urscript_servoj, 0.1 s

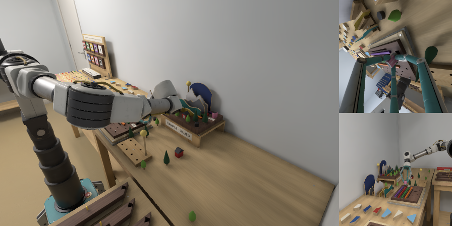R joints 90 79 -110 96 -46 70 -34, 423 -266 75, -13 69 -72, -85 -45 -28, 25, tips 0 -24 201, 12 -2 199, -20 4 204. Torso joints 377. Base. Camera 31 -996 554, 56 67 -48, 76 -65 -2
servoj([1.5710, 1.3838, -1.9182, 1.6742, -0.7976, 1.2279, -0.6011])
rq_move(218)
set_thumb([0.000, -0.024, 0.201])
set_index([0.012, -0.002, 0.199])
set_middle([-0.020, 0.004, 0.204])
set_torso([0.377])
set_base([0.000, 0.000, 0.0000])

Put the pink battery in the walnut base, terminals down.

servoj([1.5829, 1.3736, -1.9182, 1.6752, -0.8239, 1.2383, -0.5631])
rq_move(240)
set_thumb([0.000, -0.017, 0.199])
set_middle([-0.010, -0.006, 0.200])
